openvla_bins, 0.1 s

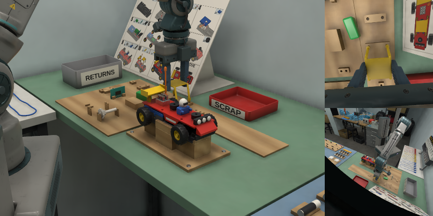R 36 -66 1234, 0 92 38, 79 -24 57, 48. Base. Camera 476, -1 -92 -39

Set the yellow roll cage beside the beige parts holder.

128 128 128 128 128 128 88 128 128 128
